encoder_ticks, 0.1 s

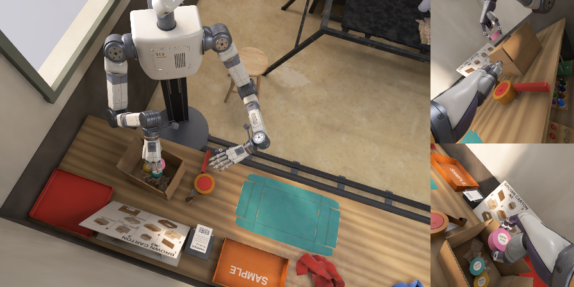R joints 27 14 -30 125 -3 -103 38, 530 -130 1055, 18 -2 -98, 97 -13 18, 52, tips 15 14 124, 24 80 125, 6 81 125, -10 43 56, -22 42 51. L joints 17 27 -7 86 88 -80 -72, 523 191 918, 10 -41 -91, -21 88 -42, 30, tips 56 -104 74, 27 -144 97, 5 -153 102, -18 -145 97, -40 -123 85. Torso joints 794. Base. Camera 940 -23 2241, -36 13 -92, 19 98 6
2359,2213,1707,3465,2016,871,2475,52,15,14,124,24,80,125,6,81,125,-10,43,56,-22,42,51,2244,2361,1971,3024,3045,1141,1224,30,56,-104,74,27,-144,97,5,-153,102,-18,-145,97,-40,-123,85,794,0,0,2048

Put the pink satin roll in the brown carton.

2346,2215,1712,3452,2022,885,2476,37,16,28,122,23,73,125,6,73,123,-10,43,56,-21,41,51,2244,2361,1971,3024,3045,1141,1225,30,56,-104,74,27,-143,98,5,-154,102,-18,-145,97,-40,-122,86,794,0,0,2048
